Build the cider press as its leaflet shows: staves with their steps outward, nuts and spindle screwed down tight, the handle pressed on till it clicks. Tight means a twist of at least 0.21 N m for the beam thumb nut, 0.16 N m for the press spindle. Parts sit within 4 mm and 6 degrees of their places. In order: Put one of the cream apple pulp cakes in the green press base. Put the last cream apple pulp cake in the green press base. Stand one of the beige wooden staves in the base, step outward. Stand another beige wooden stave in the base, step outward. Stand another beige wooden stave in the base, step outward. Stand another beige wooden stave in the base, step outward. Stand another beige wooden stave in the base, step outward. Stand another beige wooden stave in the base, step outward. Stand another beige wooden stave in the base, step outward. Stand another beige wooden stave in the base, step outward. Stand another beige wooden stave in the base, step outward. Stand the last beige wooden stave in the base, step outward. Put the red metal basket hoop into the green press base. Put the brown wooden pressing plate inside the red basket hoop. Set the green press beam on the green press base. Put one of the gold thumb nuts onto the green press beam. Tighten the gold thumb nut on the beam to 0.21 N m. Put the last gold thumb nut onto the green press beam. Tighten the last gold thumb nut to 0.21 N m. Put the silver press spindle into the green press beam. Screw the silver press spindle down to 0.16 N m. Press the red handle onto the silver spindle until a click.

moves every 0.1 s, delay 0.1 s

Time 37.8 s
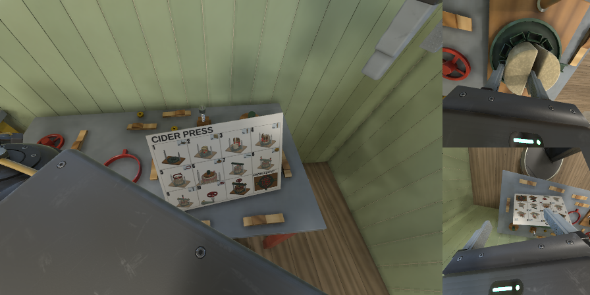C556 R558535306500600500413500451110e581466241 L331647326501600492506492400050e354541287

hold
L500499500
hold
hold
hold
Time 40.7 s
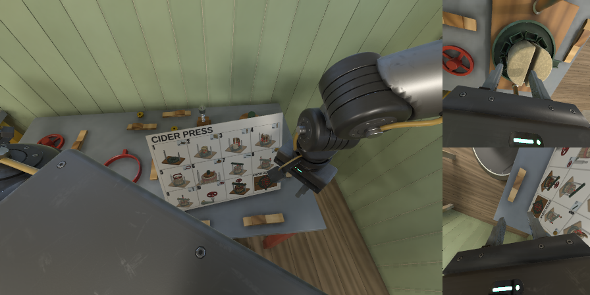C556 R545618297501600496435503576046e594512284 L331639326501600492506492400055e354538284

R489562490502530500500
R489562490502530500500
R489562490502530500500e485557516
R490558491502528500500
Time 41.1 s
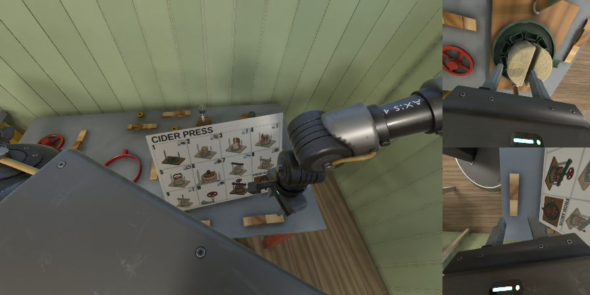C556 R540642293500600498470502595046e590533293 L331639326501600492506492400055e354538284

R493539494502519500500
R497517497
hold
hold
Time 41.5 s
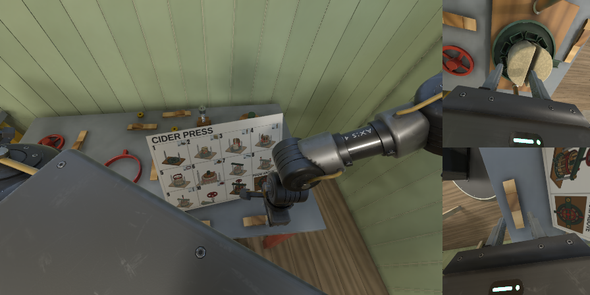C556 R538655291500600500491500600046e586549296 L331640326501600492506492400055e354538284

hold
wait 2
R499500501
hold
hold
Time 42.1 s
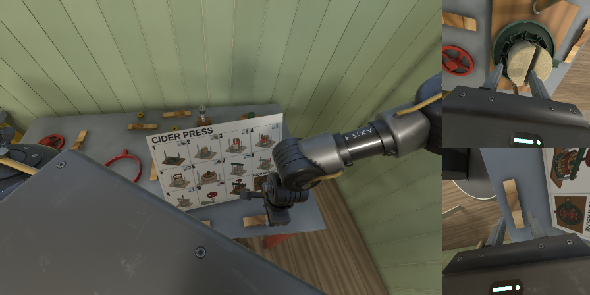C556 R538655291500600500491500600046e586549296 L331640326501600492506492400055e354538284

hold
R501516498
R502531497e507540497
R502539497
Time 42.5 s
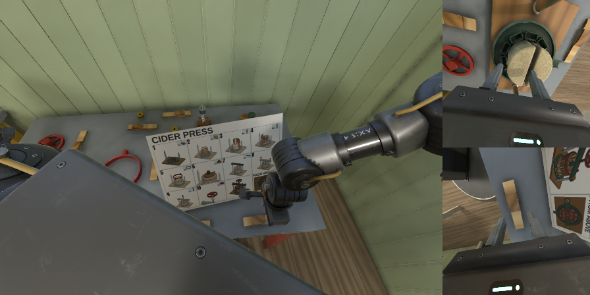C556 R538657291500600500491500600046e586550297 L331640326501600492506492400055e354538284

R502534499
R501527500e503529496
R500520499e506529494
R500510499e506519495
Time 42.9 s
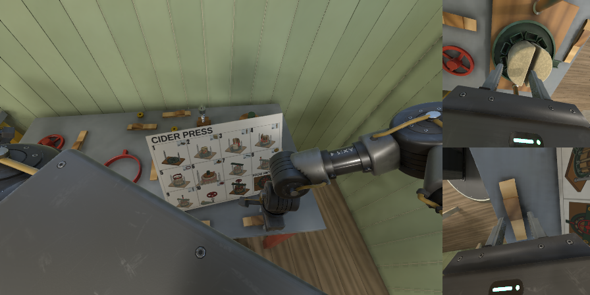C556 R538670291500600500491500600046e588565295 L331640326501600492506492400055e354538284

R500504500
hold
hold
hold
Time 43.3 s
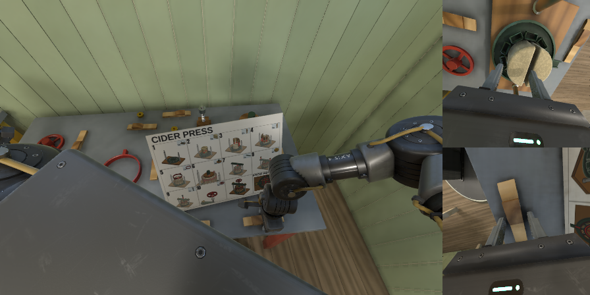C556 R538672291500600500491500600046e589570294 L331639326501600492506492400055e354538284

R500499500500500500460
R500499500500500500460
R500500499500500500460
R500500499500500500466
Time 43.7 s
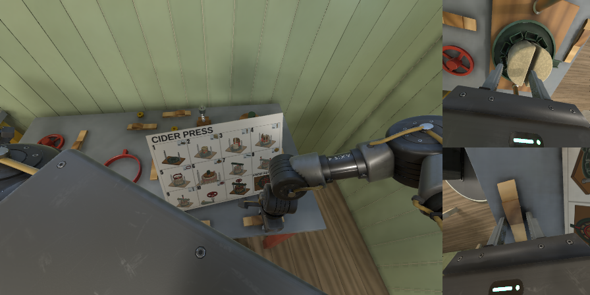C556 R538672291500600500491500600028e589570294 L331639326501600492506492400055e354538284

hold
hold
hold
hold
R499483501500501501500 L523492510503506494479
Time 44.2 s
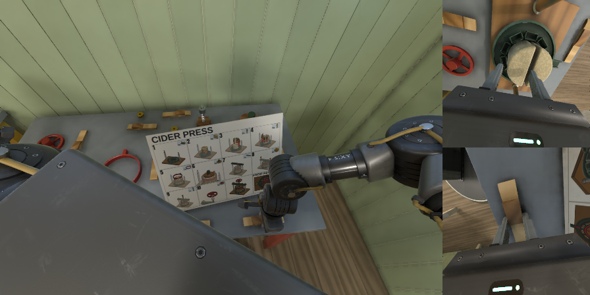C556 R538672290500600500491500600027e589570294 L331640326501600492506492400055e354538284

R495465502499503503500 L547485521506513488500
R485450507499507507500 L564480528509518484500
R474448511498511511500 L566480527509519484500e499501494
R463448517498514514500 L567480524509520483500
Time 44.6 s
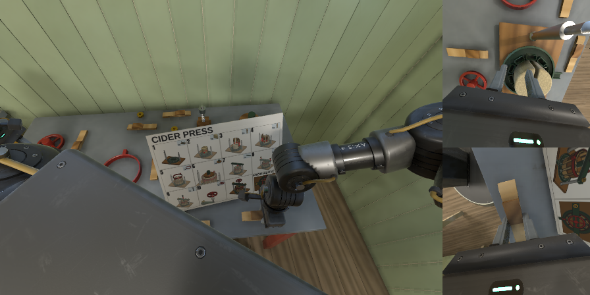C556 R535659292494600500497500600027e591562294 L348634334514599499489500401034e354536282

R457451519498515515500e504476500 L567480519509521483500
R454453520498515515500e500481501 L569479512508522482500
R454453520497515515500e497483501 L570477506508523482500
R455453520497514515500e496486501 L570477501508523482500
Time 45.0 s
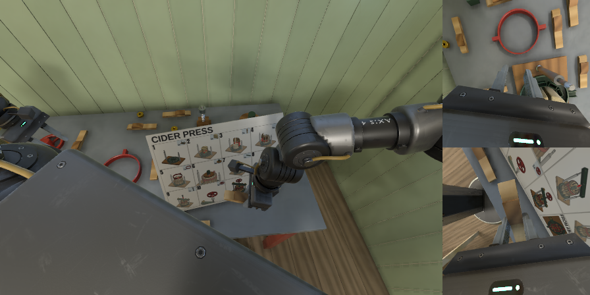C556 R519640299476597500516504599027e593552294 L374626340535593502464516408034e353537280

R455452520497514515500 L570476499508523482500
R455453519497514515500 L571477497508524481500
R455451520497514515500 L570475497509524481500
R455450519497513516500 L570474496509524481500e500512511
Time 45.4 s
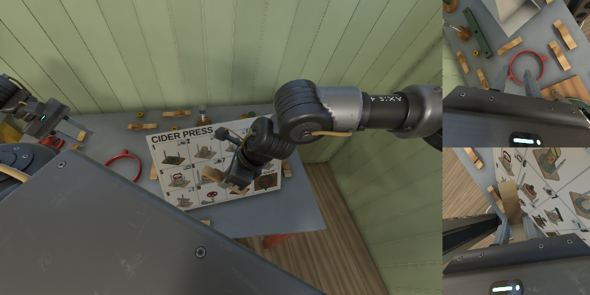C556 R501622307458591502533513594027e590547295 L400618339556583497444535425034e353539281

R456451519497513515500 L568472496508524482500e503514519
R457450518496513515500 L567470494508526484500e503513525
R459452517497512515500 L565468493507527485500e507511533
R473468512498508510500 L561465492507529487500e509510540
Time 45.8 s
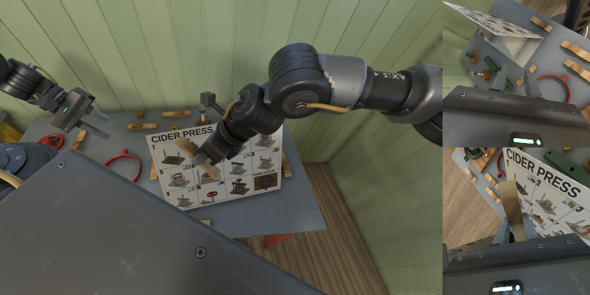C556 R485603314442581507544525586027e586544296 L425607337569570485433555451034e354543287

L560462491506530488500e514512549
R498497501 L559460490506531489500
L557460490506530489500
L555461489506530489500
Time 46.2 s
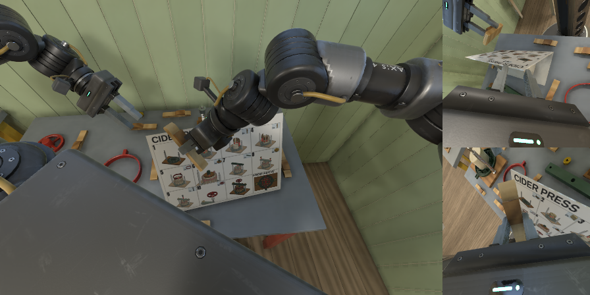C556 R480597317437577509547528584027e584544297 L447593334569562463429569483034e359548304

L551463489506527490500
L534475492504519493500
L515488496
L502498499
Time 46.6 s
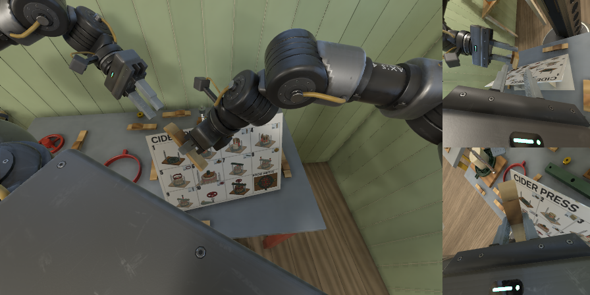C556 R480598316437577509547529584027e583544296 L464582330561558446436576509034e370550324

hold
hold
R501500500
hold
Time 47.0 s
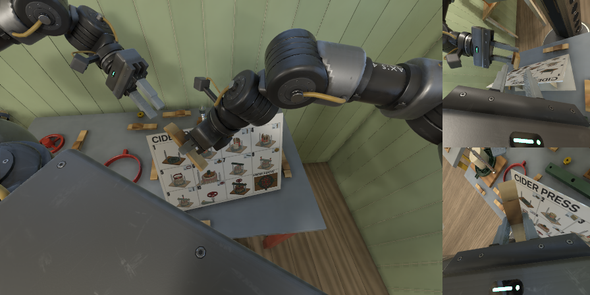C556 R480598317437577509547528584027e584544297 L464581330562558446437577509034e372550325

R502501500 L501501501
hold
hold
hold
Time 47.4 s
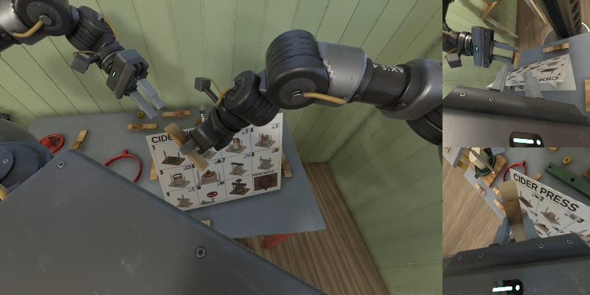C556 R480598317437577509547528584027e584544297 L464582331562557446436577509034e371550326

L509508493
L517515486500500499500
L520519482
L518517484
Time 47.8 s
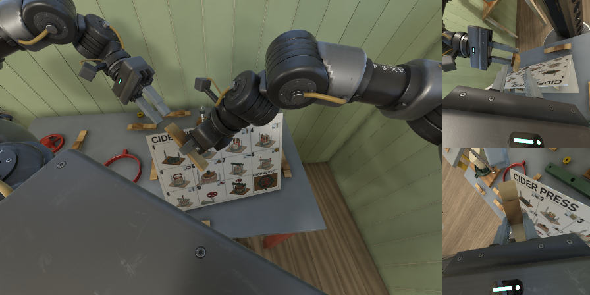C556 R480598317437577509547528584027e584544297 L469586327562557446437577509034e372552326

L514513488
L511509491
L506505494
hold
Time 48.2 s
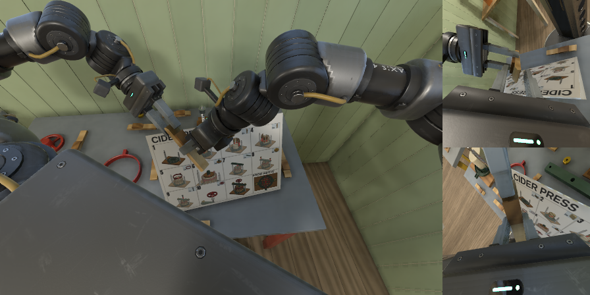C556 R480598317437577509547528584027e584544297 L473590323562557446437577509034e373553327

hold
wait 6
L500500500500500500466
hold
hold
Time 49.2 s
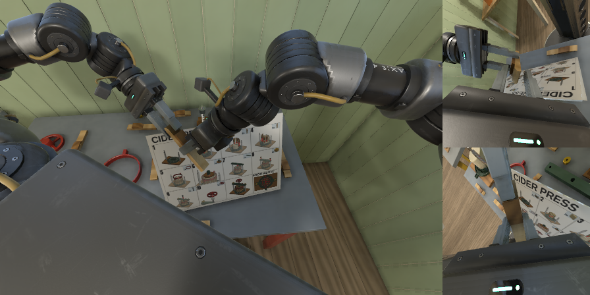C556 R480598317437577509547528584027e584544297 L473590323562557446437577509034e373553327

hold
hold
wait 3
R500499499500500500519
hold
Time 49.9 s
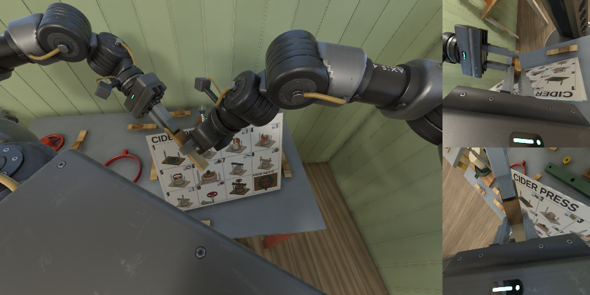C556 R480598317437577509547528584027e584544297 L473590323562557446437577509011e373553327

hold
hold
R501500500
hold
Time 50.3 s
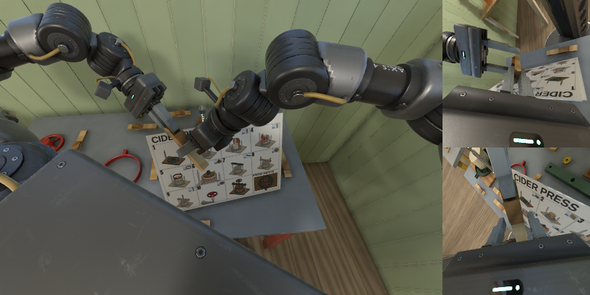C556 R480598316437577509547528584046e584544297 L473591323562557446437577509011e373553327

hold
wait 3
R499500499
hold
hold
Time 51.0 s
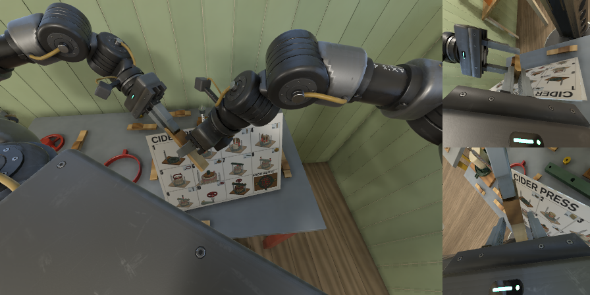C556 R480598316437577509547528584046e584544297 L473590323562557446437577509011e373553327

hold
R508489499 L488508502498496500500
R516480498 L475514505496491499500
R514482498 L462509509491482499500
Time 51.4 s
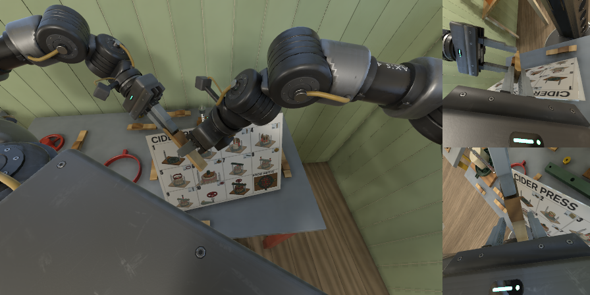C556 R481596316437577509547528584046e584543296 L470592323564556447437577506011e371553325

R506491497 L455497512488474498500
R500499498 L451487514486469498500e464479425
L449482515486468498500e473481424
L449481515486468498500e478486425
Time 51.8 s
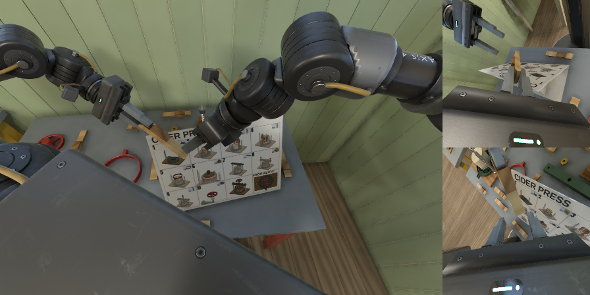C556 R484592316437577509547528584046e588540295 L454591328580547464442577473011e359546303

L448481516486468498500e486488429
L446486514487468500500e492492433
L444490513487468501500
L442498509485469504500
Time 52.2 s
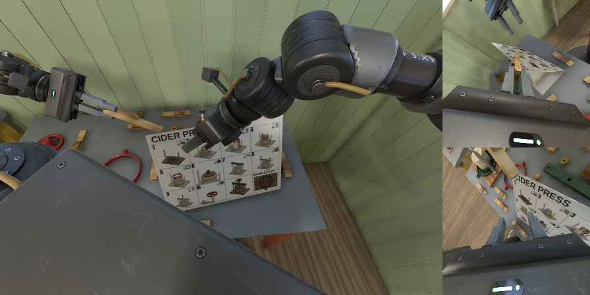C556 R484592316437577509547528584046e588540295 L433584334590543492462570439011e352541276

L440505506483469506500
L438510503481469508500
L437513500481469508500
L436514498480470508500
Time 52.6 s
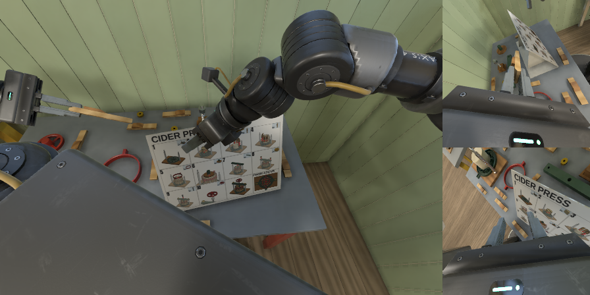C556 R484592316437577509547528584046e588540295 L410586336584551518488551415011e353537257

L435516496480470508500
L434516496480470508500
L435516495480470508500
L435515493479470508500
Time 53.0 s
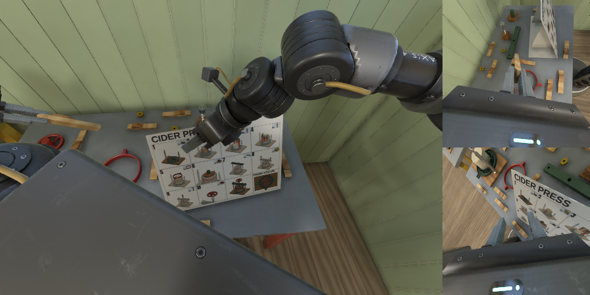C556 R484592316437577509547528584046e588540295 L385592335568565534520528406011e356530248

L435514492479470508500
L434514490480470508500
L435513489481469508500
L436513487482469508500
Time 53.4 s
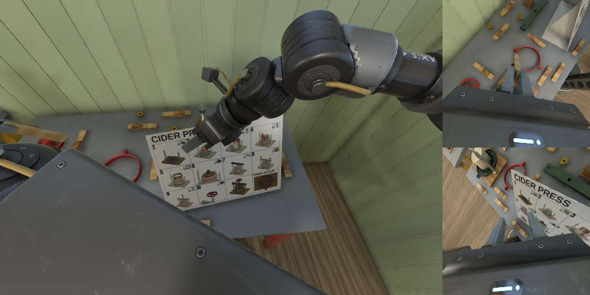C556 R484592316437577509547528584046e588540295 L360597332546581537555507417011e357524248

L437512486482469509500
L438512484482469509500
L439512484482469510500
L441514483483469510500
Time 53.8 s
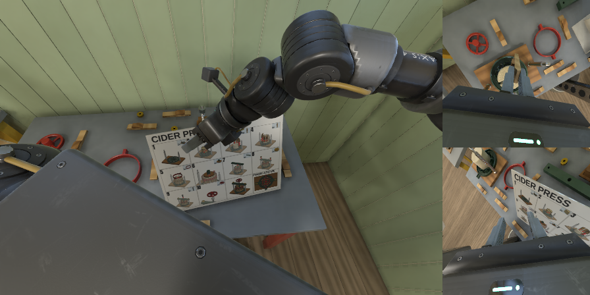C556 R484592316437577509547528584046e588540295 L336602326522592531584498446011e358519254

L444516483482469509500
L451521483482469508500
L462527484482470507500
L482537488484475503500
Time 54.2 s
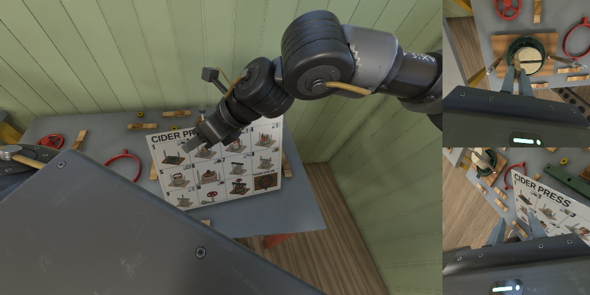C556 R484592316437577509547528584046e588540295 L315608320503599514599500484011e357519265

L500544492488481500500
L510543497493490499500
L510536499
L506521500
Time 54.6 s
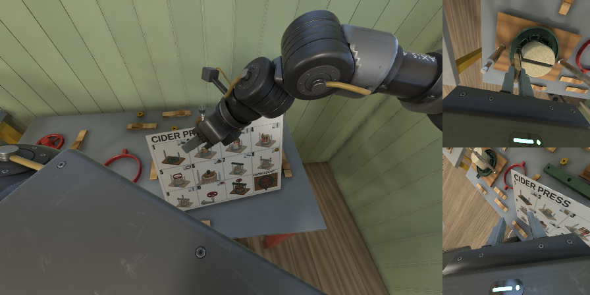C556 R484592316437577509547528584046e588540295 L314623317500600500600500506011e355528274

L503509500500500500500
hold
hold
hold
L501502500505500500500
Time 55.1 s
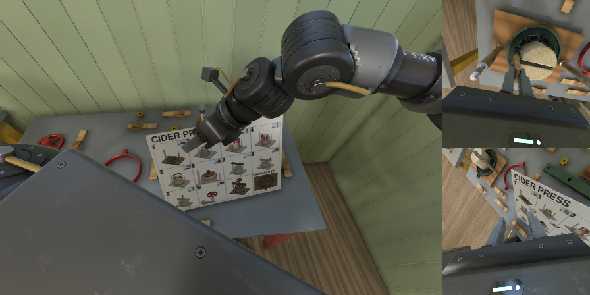C556 R484592316437577509547528584046e588540295 L315627317500600500600500506011e354531275

L501506500508499501500
L501509499508499501500
L501512500
L500516500
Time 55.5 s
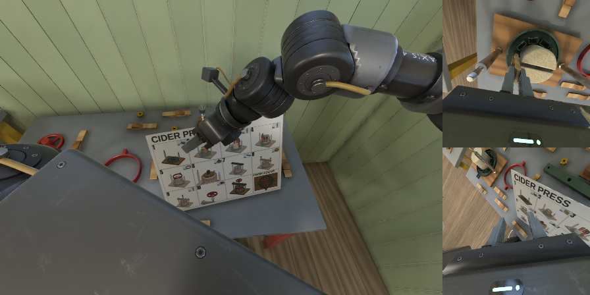C556 R484592316437577509547528584046e588540295 L316629317499600507600500507011e353532269

L500518501
L500512501
L500505500
hold
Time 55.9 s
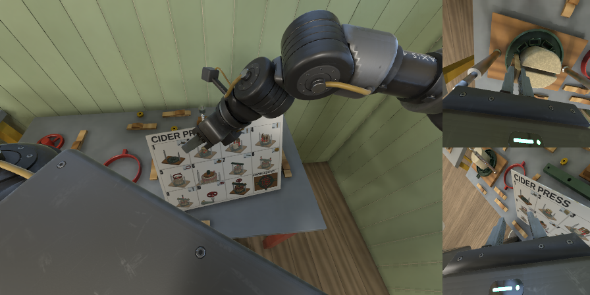C556 R484592316437577509547528584046e588540295 L315635317499600508600500507011e353536269

hold
hold
L500500500500500500523
hold
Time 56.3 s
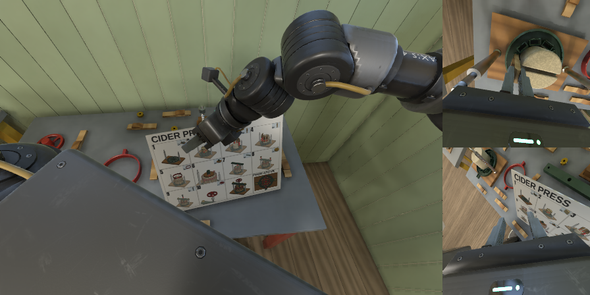C556 R484592316437577509547528584046e588540295 L315636317499600508600500507011e353536270

hold
hold
hold
hold
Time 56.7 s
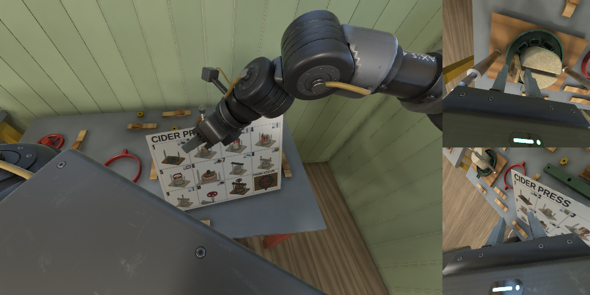C556 R484592316437577509547528584046e588540295 L315636317499600508600500507034e353536270

hold
hold
L501484500
L501469500
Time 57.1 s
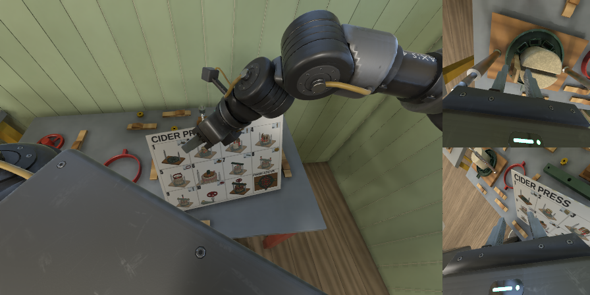C556 R484592316437577509547528584046e588540295 L315636317499600508600500507034e353536270

L501456499
L501452499
L501448500
L500447500
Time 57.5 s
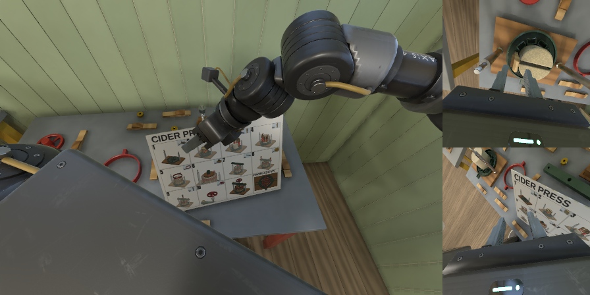C556 R484592316437577509547528584046e588540295 L315619317499600508600501507034e355525267

L500446500
L500449500
L501465500
hold
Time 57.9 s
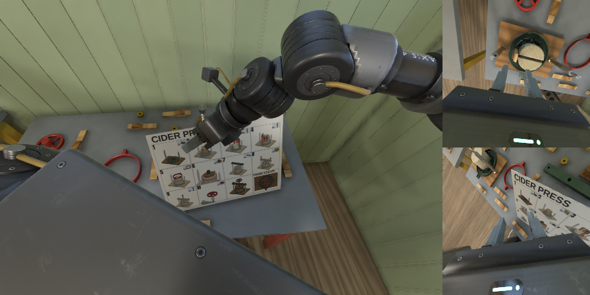C556 R484592316437577509547528584046e588540295 L315601317499600508600501507034e358516267

hold
hold
hold
hold
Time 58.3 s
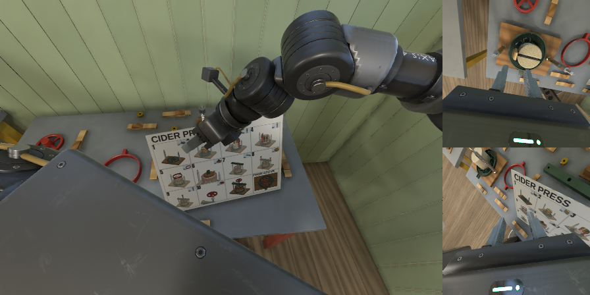C556 R484592316437577509547528584046e588540295 L316598317499600508600500507034e360514267

hold
L501499499
L500499499
hold
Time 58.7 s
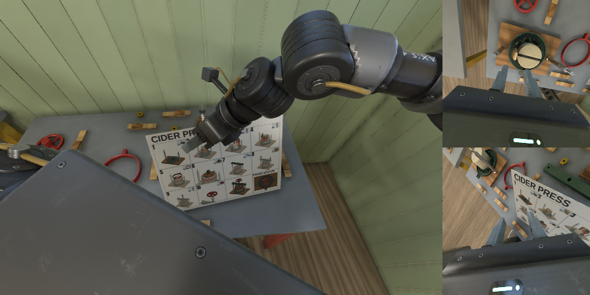C556 R484592316437577509547528584046e588540295 L316597317499600508600500507034e359514267

hold
hold
hold
B500500505
B500500513
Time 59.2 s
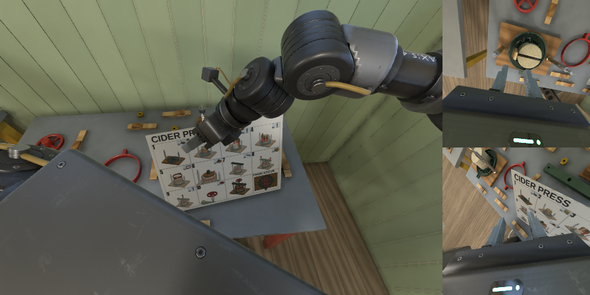C556 R484592316437577509547528584046e588540295 L316597317499600508600500507034e359513267

B500500524
L499500499 B500500533
L499500498 B500500543
L499500498 B500500550
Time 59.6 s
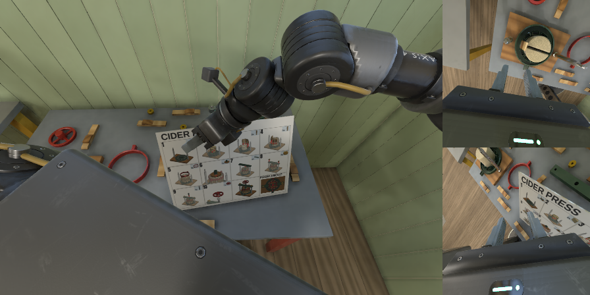C556 R484592316437577509547528584046e588540295 L315597317499600508600500507034e359513267

B500500559
R499500499 B500500566
R499500499500499500500 L499500499 B500500571
L499500498 B500500575
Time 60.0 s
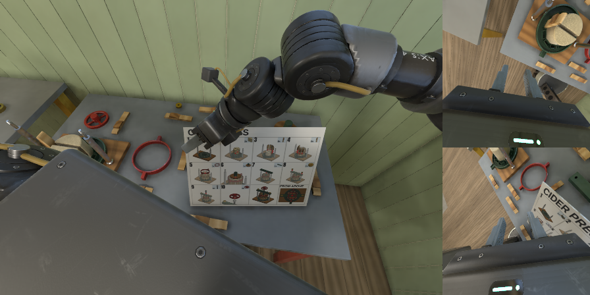C556 R484592316437577509547528584046e588540295 L315597316499600508600500507034e359513267

B500500580
R500499500 B500500584
B500500586
B500500585
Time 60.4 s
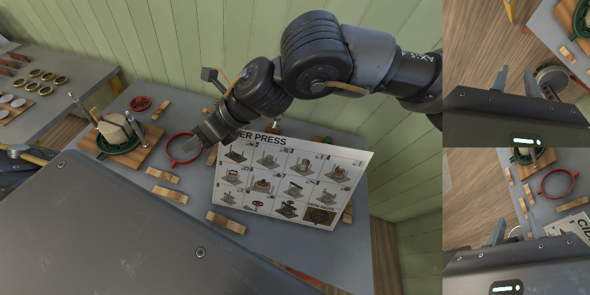C556 R484592316437577508546529584046e590540292 L315597316499600508600500507034e361513270

B500500585
B500500584
B500500580
R501500499 B500500576
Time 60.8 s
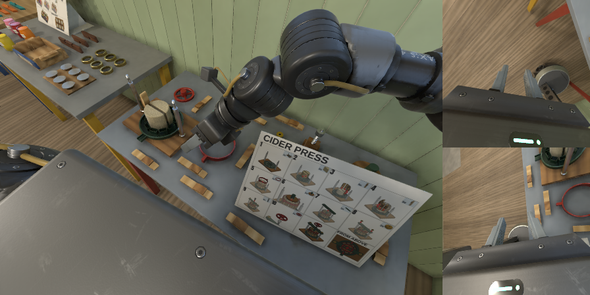C556 R484592316437577508546528584046e588540295 L315597316499600508600500507034e360513267

B500500571
B500500564
B500500557
L501499501 B500500548
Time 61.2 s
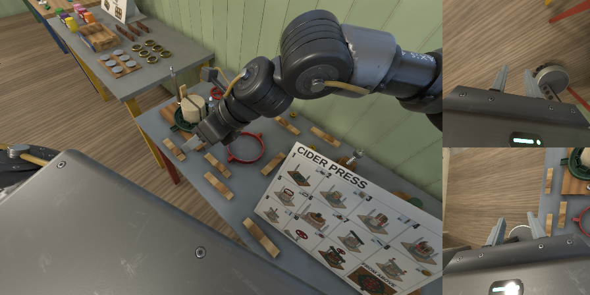C556 R484592316437577509546528584046e589540293 L315597316499600508600500507034e361513269

B499500540
R502500500 B499500531
L501500501 B500500522
L502500501 B501500512
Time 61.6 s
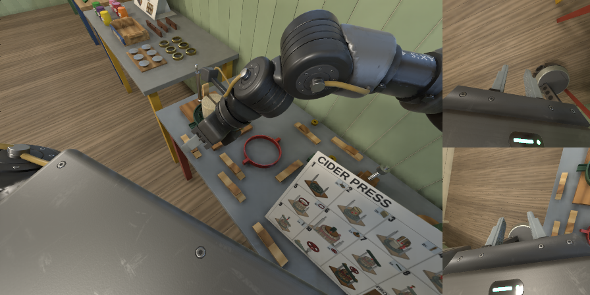C556 R484592316437577509546528584046e588540295 L315597316499600508600500507034e360513268

R502500501
L502499502
hold
hold
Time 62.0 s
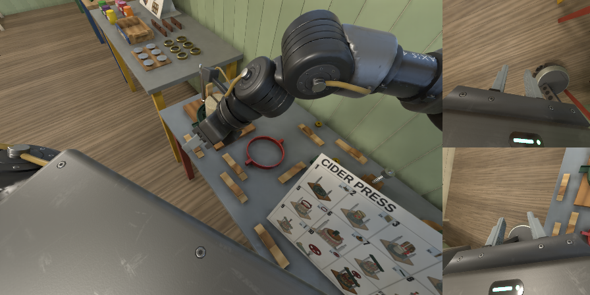C556 R484592316437577509546529584046e588540295 L316597317499600508600500507034e359513267

hold
R500500500500501500500
R500500500
hold
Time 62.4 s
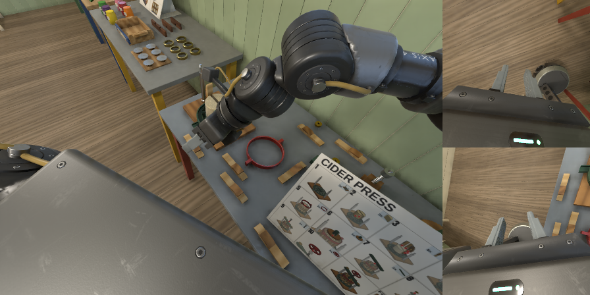C556 R484592316437577509547528584046e588540295 L316597317499600508600500507034e359513267

hold
hold
R509512491505488496500
R519524483510475493500
R526533477513467491500
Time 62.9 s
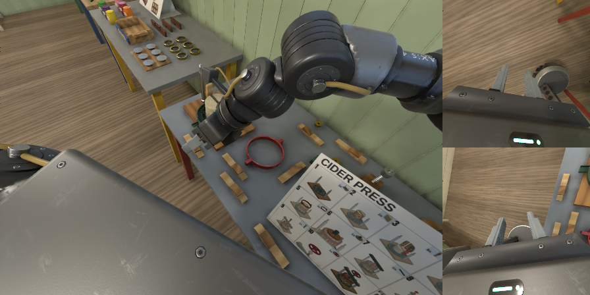C556 R486594314439579507540524588046e589541295 L316597317499600508600500507034e360513267

R528533477514466491500
R527533476514465491500
R526532478514465492500
R526532477514464493500e505498498
